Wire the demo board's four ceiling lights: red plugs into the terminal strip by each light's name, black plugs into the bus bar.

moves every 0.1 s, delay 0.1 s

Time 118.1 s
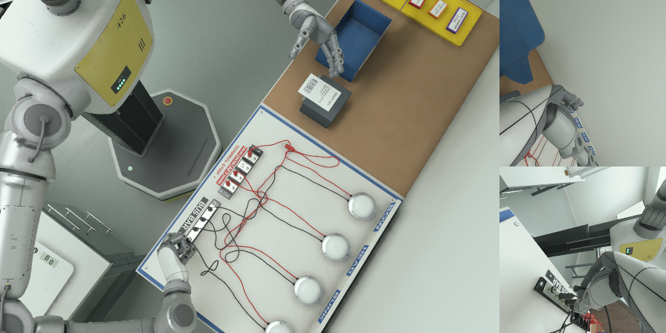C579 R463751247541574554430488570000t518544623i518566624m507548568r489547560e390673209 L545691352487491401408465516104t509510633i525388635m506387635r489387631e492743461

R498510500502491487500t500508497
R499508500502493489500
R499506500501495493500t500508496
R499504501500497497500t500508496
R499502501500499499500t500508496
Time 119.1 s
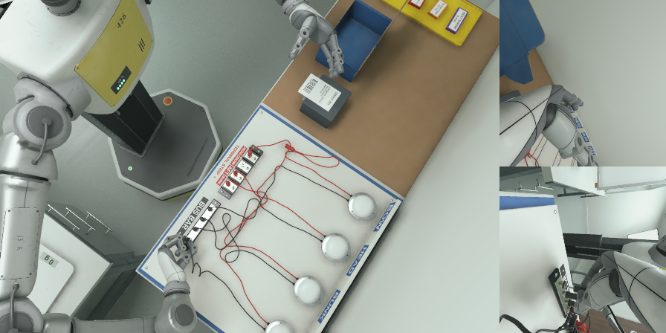C579 R463757247547561564418502558000t518544623i518566624m507548568r489547560e390679209 L545691352487491401408465516104t509510633i525388635m506387635r489387631e492743461

Rt500508497
Rt500508497
Rt499508497
R498501501t499508497
R498502501500500501500t499508497
R498503501t499508497
R499503501t499508497
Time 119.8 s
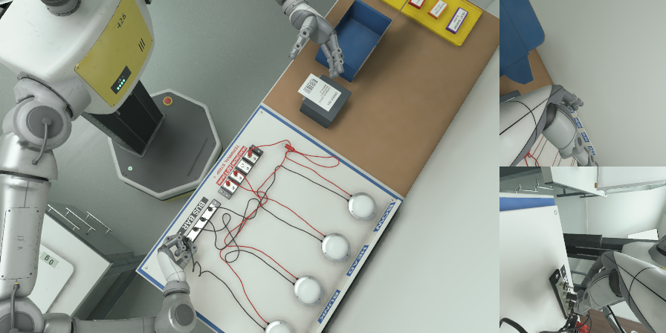C579 R462758247546561564418501558000t518544623i518566624m507548568r489547560e390679209 L545691352487491401408465516104t509510633i525388635m506387635r489387631e492743461

R500503501t499508497
R500503501t499508497
R499503501t499508497
R499503501t499508497
Rt499508497
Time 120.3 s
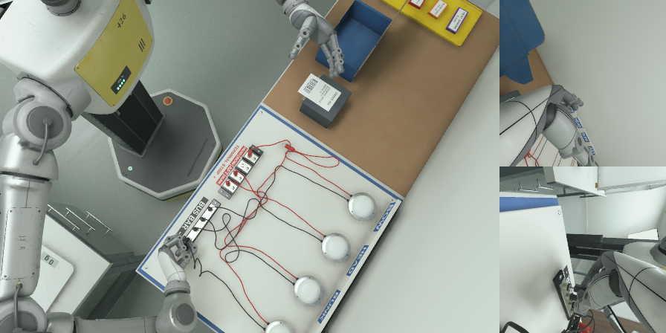C579 R462760247546561564418501558000t518544623i518566624m507548568r489547560e391680210 L545691352487491401408465516104t509510633i525388635m506387635r489387631e492743461

Rt499510496i502491496
R500501501t499511496i502489496
Rt499513495i502488495
Rt499514494i502487494
Rt499515493i503485493
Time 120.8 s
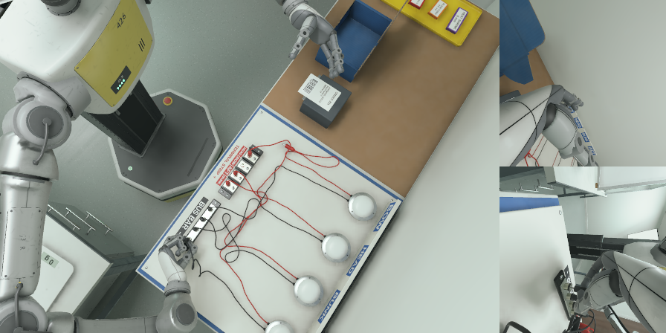C579 R462760247546562564418501558000t519544623i518566623m507548568r489547560e391681210 L545691352487491401408465516104t509510633i525388635m506387635r489387631e492743461

Rt499516493
Rt499515493
Rt499518491i503482491
R499502502t502529483i506472482m500500501r500499501
R499504502t504538474i508465473r500500501
